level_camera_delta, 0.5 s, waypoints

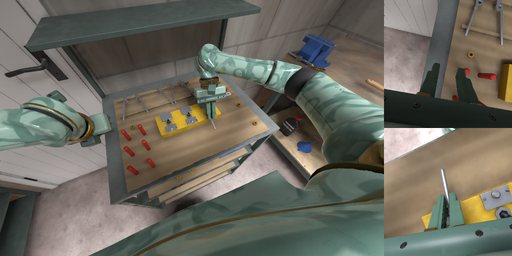R 79 417 339, 12 90 -42, -97 2 -24, 7. L -295 362 227, -20 87 46, 91 0 41, 30. Base. Camera 483, 0 83 56, 100 0 0

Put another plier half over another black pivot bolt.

R500497500500500500511 L500500500
